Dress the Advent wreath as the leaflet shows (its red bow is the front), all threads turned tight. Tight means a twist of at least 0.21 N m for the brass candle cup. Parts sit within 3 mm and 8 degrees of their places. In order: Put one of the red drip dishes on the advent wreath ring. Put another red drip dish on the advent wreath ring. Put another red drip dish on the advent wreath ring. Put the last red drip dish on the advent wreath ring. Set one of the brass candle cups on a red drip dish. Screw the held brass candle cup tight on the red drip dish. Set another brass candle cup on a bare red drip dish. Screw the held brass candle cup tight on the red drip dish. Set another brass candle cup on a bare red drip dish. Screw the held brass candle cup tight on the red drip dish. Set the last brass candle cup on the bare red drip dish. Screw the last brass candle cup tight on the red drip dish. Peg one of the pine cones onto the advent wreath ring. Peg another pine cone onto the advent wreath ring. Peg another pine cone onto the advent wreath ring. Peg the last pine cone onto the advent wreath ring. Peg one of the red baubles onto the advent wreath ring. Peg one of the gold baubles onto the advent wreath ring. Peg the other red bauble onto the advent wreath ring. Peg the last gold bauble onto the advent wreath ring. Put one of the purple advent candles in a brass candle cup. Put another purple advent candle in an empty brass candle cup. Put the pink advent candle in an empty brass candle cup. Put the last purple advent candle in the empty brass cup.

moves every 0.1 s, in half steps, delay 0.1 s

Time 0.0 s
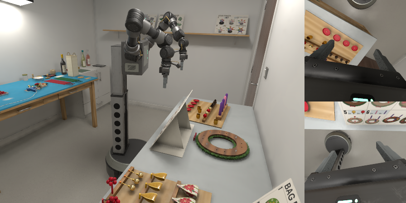C520 R526583574500600500487500401110e475482555 L570574683500600500514500599110e542469733

hold
R500494500 L500494500
R500484500e500484500 L500484500e500484500
R500476500e502476499 L500476500e500476500
R498480501e503478498 L499480503e502478499
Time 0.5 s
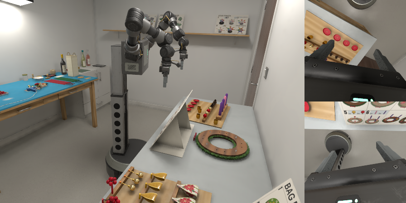C520 R526581574500600500487500401110e475481555 L570571682500600500514500599110e541468733

R498492501 L499492503
hold
hold
hold
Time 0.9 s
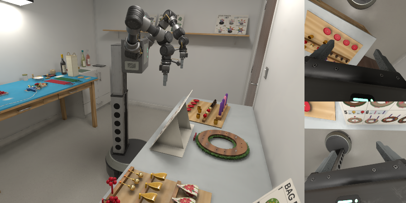C520 R526580574500600500487500401110e475479555 L570570683500600500514500599110e542465733

hold
hold
B500500497
L500500500 B500500491
B500500483
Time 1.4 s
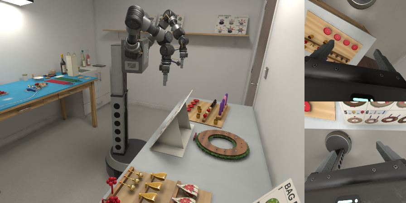C520 R526579574500600500486500401110e475479555 L570570683500600500514500599110e541465733

B500500475
B500500467
L498500497 B500500460
R497500500 B500500453
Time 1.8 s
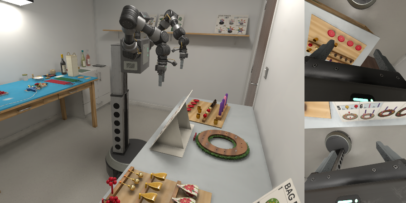C520 R517579569500600500480500402110e465478554 L569570675500600500521500598110e544465727

B500500447
R497500500 B500500441
B500500435
B500500430
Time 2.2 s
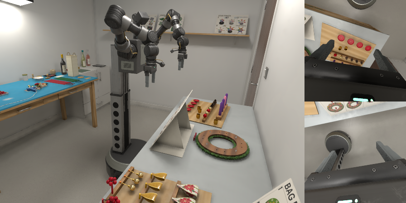C520 R497580562500600500465500406110e443479554 L564570658500600500535500594110e547465713

L498498499 B500500426
R497498500 B500500422
B500500419
B500500417
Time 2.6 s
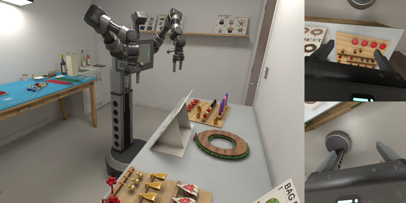C520 R467579556500600500446500416110e413479561 L553570636500600500554500584110e548465693

B500500414
B500500413
L497500501 B500500414
B500500413
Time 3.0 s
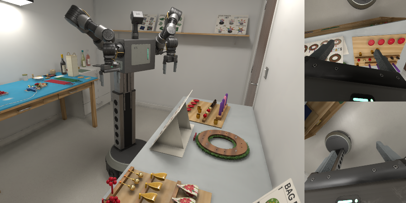C520 R432579558500600500427500432110e380479576 L535570614500600500573500568110e544465671

B500500416
B500500418
B500500420
B500500423
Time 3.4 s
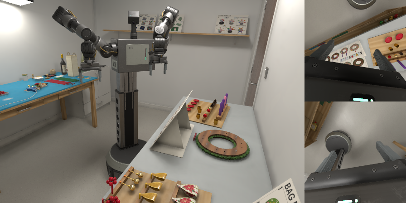C520 R394579570500600500411500455110e347479604 L508570596500600500589500545110e532465645

B500500426
B500500430
L502498502 B500500436
R502500500 B500500442
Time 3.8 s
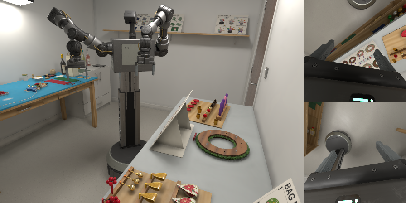C520 R371579584500600500404500472110e333479623 L488570588500600500596500528110e523465634

B500500448
B500500454
B500500462
R502500499 L502500499 B500500470
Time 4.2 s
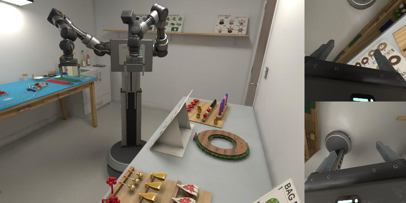C520 R354580599500600500401500487110e323479643 L471570584500600500599500512110e512465625

B500500477
R504498499 B500500484
R504498498 L504500500 B500500492
B505500495
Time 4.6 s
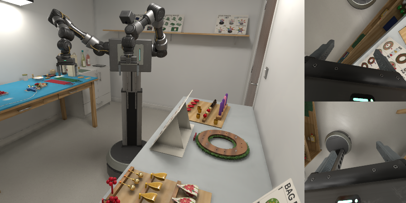C520 R348580606500600500400500495110e320479653 L462570584500600500600500505110e507465621

B518500490
B534499480
B547499471
L495508485 B555498466
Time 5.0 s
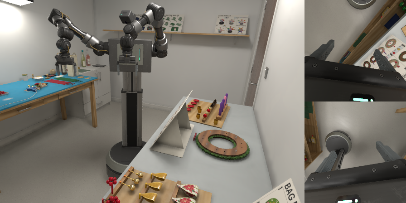C520 R346579605500600499400500498110e319478650 L460569578500600499600500502110e505465612

B558498465
B555498467
B548499472
B534499479
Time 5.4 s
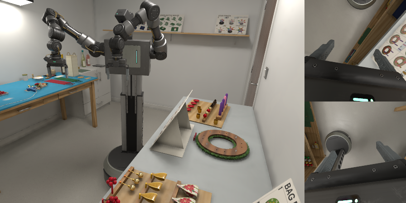C520 R336580590500600500400500508110e315479641 L447570552500600500600500492110e495465584

L504496507 B519500488
B509500499
B513500510
B526500519
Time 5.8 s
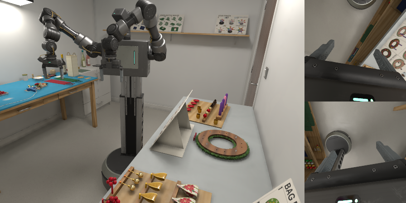C520 R332580585500600500401500512110e313479636 L441570543500600500599500488110e491465573

B540501528
R501506478 L501508478 B551502536
R501506478 L502508480 B559502541
B564502542
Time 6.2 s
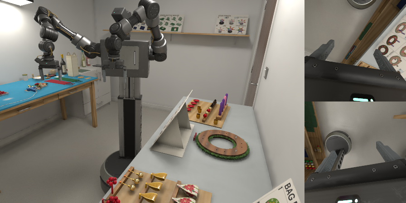C520 R336579563500600499400500504110e313479611 L449569529500600500600500495110e496465561

B564502543
B562502543
B556502539
B547502532
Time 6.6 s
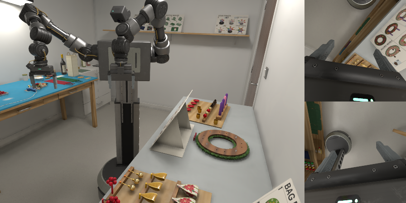C520 R348579521500600500400500492110e319478567 L464570502500600500600500508110e507465540

B536501524
B523501514
R496496514
L496494514
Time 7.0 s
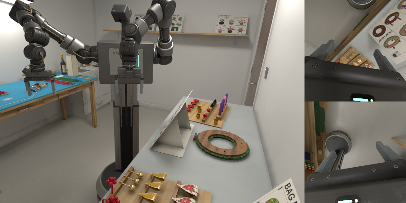C520 R358580496500600501401500484110e325478541 L474570485500600501599500515110e514465529

hold
hold
hold
hold
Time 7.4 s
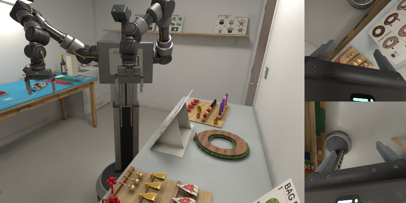C520 R357579498500600500401500484110e325478541 L474569488500600500599500515110e514465528

hold
hold
hold
hold
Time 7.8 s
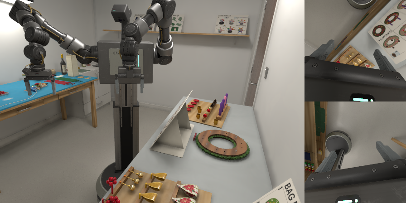C520 R357579497500600500401500484110e325478541 L474570487500600500599500515110e514465528

hold
E508500
E530500
E561501
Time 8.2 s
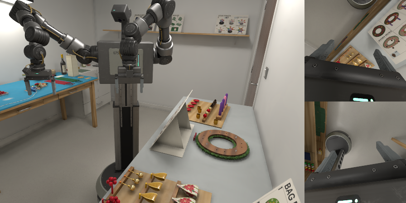C520 R357580497500600500401500484110e325479541 L474570487500600500599500515110e514465528

E595501
E624501
E644502
E652502
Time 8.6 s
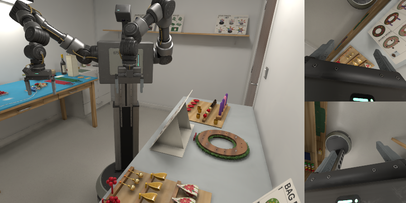C520 R357579498500600500401500484110e325478541 L474570487500600500599500515110e514465528

E649502
E634501
E609501
E576501
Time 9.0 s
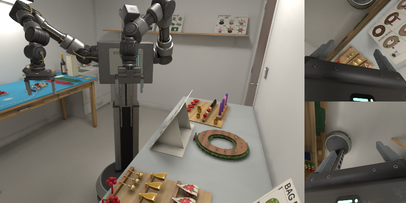C520 R357579497500600500401500484110e325479541 L474570487500600500599500515110e514465528

hold
hold
hold
hold
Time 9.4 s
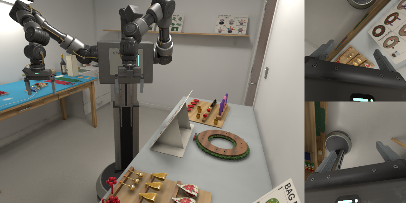C520 R357579497500600500401500484110e325478541 L474570487500600500599500515110e514465528

hold
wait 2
L502500499
L508496497498494501500
L519490489497486502500
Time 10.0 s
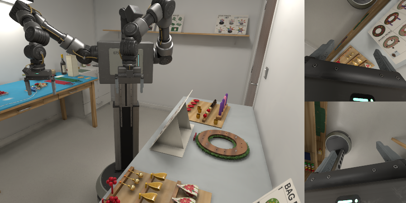C520 R357579497500600500401500484110e325478541 L474570487500600500599500516110e514465528

L537484480495476504500e545500497
L556480471495464504500e565504494
L574476465495454506500e582506494
L593476464493446508500e596508499
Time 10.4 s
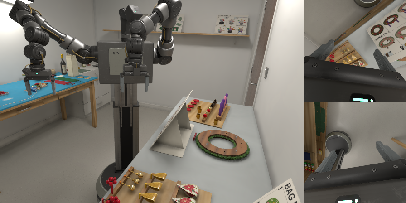C520 R357580498500600500401500484110e325479541 L485566481497600496592504539110e526465528

L611476465493438508500e610512504
L627480470495430506500e620520508
L643484479498422507500e628528515
L653494491499420506500e628538522
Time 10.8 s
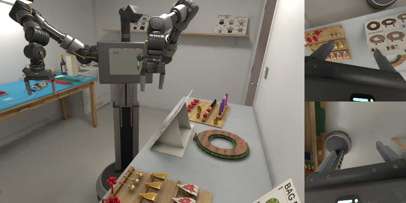C520 R357579497500600500401500484110e325478541 L506562476495599491568510572110e544468529

L660504504501420504500e627544530
L663512519502420503500e625550537
L659518534505422504500e617554543
L651524545508424501500e607558548
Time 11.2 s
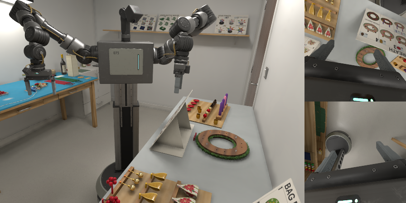C520 R357579497500600500401500484110e325479541 L538563477497599490518511598110e570476535

L635528554510432500500e590556548
L619530556510438500500e577552547
L597528557510448500500e564548542
L581524552509456498500e550540538
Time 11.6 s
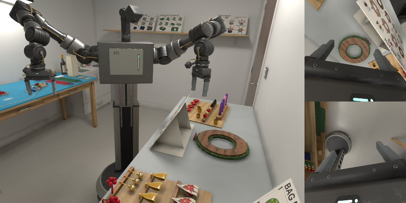C520 R357579497500600500401500484110e325479541 L567569489499600496468503595110e593490547

L559520543508468497500e536532528
L537514530506478498500
L518508514
L505502504502496499500
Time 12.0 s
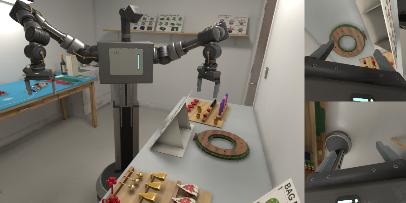C520 R357579498500600500401500484110e325479541 L575572496500600500452500588110e599495551

hold
hold
hold
L501534502500492500460e502506499
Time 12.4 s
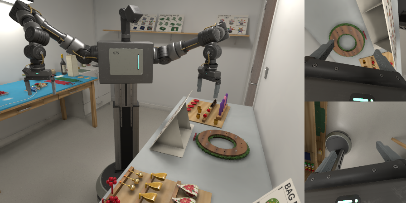C520 R357580497500600500401500484110e325478541 L576572496500600500452500587110e599495552

L501570504500482500500e506518495
L503600508500474500500
L503608510500468500500
L506614518498466501500
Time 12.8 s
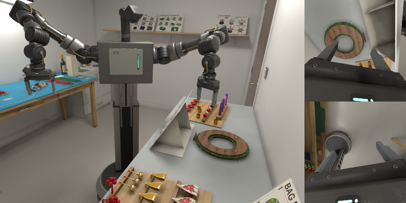C520 R357579498500600500401500484110e325478541 L576587497500600500440500580083e600499550

L509612526498466501500
L513608538498466501500
L516604548500464500500
L519592563500464500500e535578541
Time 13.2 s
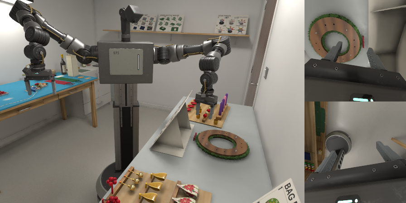C520 R357579498500600500401500484110e325479541 L578612504500600500421500561070e606516551

L524580577500466500500e541580562
L529560590498466501500e539558583
L532542601498466501500
L534522609500464500500
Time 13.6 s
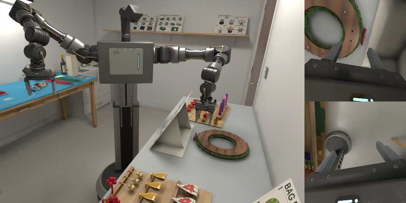C520 R357580497500600500401500484110e324478541 L583625519500600500409500542070e612527561

L535506611500466500500
L533502612500466500500
L530502612500466500500
L529500613502466499500
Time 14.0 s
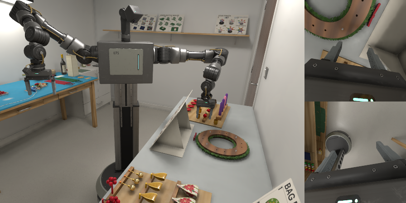C520 R357579498500600500401500484110e325479541 L590627541500600500402500519070e617533586

L527500614502466499500e488528638
L523500615500464500500e477510637
L520500617502464499500e469488630
Re501500502 L515500618502464499500e460470621
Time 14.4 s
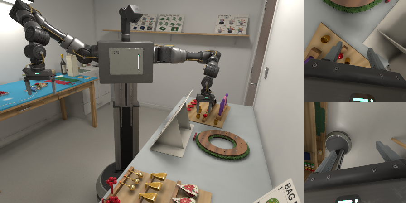C520 R357580498500600500401500484110e325478541 L595627565500600499400500494070e615539615

L509500613500466500500e453450612
L504500616500466500500e445446608
L498498616500466500500
L487498614500466500500
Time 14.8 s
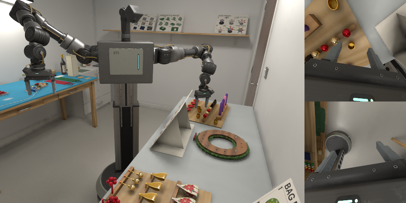C520 R357580498500600500401500484110e325478541 L596627588500600500405500470070e605531639

L477500614500466500500e416476605
L466502612500466500500e407486599
L455502608500464500500
L449508602501466502500e408466573
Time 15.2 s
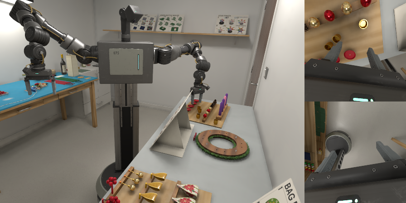C520 R357579498500600500401500484110e325478541 L591627611500600500415500448070e589525660

L447516594501468502500e426452548
L461532569500472500500e461464519
L478542541500478500500e491488504
L491532519500488500500e505500496
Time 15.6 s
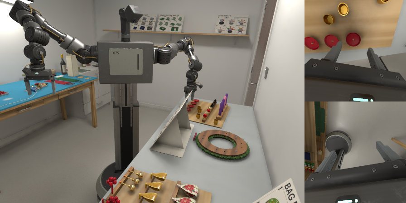C520 R357580498500600500401500484110e325478541 L582631628500600500428500431070e573518671

hold
hold
hold
hold
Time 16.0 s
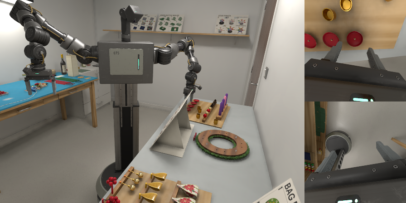C520 R357579498500600500401500484110e325478541 L581634629500600500430500428070e574518671

hold
hold
L503500500
hold
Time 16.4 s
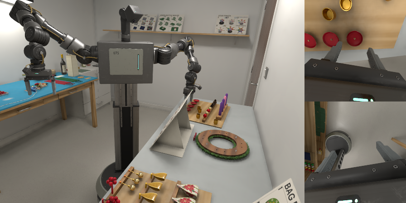C520 R357579498500600500401500484110e325478541 L581634629500600500430500428070e574518671

hold
hold
L503522498e519514489
L506542498e531524482
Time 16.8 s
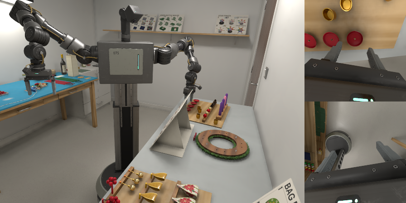C520 R357579498500600500401500484110e325478541 L581634629500600500430500428070e574518671

L506550498
L503544500500498500500
L500544500
L498540501
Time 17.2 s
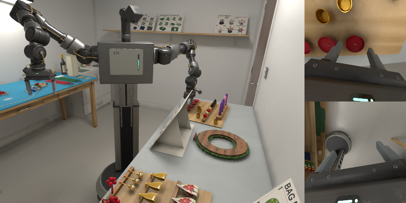C520 R358579497500600500401500484110e325478541 L583644629500600500431500428070e578524669

L498532501
L500522500
hold
hold
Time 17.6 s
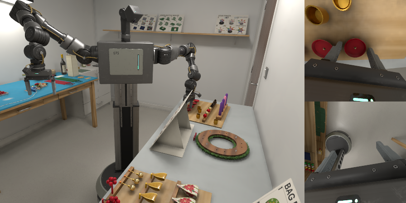C520 R357579498500600500401500484110e325478541 L582650629500600500431500428070e579531669

hold
L498500501500500500460
L500500500500500500460
L500500500500500500460
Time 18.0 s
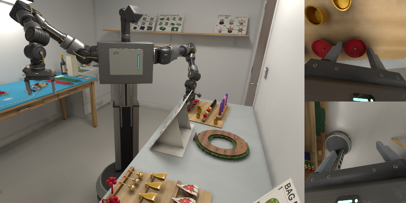C520 R357579498500600500401500484110e325478541 L582650629500600500431500428070e579531669

hold
hold
hold
L500500500500500500460
L500500500500500500490
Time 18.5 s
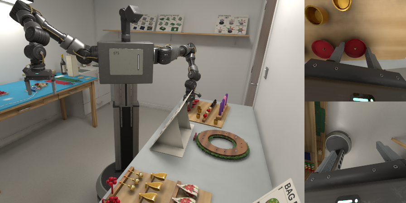C520 R357579498500600500401500484110e325478541 L582650629500600500431500428056e579531669

L500500500500500500490
L500500500500500500490
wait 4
L502470496500502500500
L503440488500504500500
L513424463500506500500
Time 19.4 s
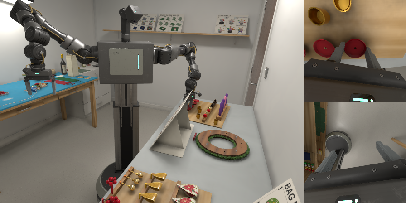C520 R357579498500600500401500484110e325478541 L583646629500600500430500428056e579530668

L522428436500508500500e548444450
L532446409500508500500e567470433
L538470397500508500500
L541488390500510500500
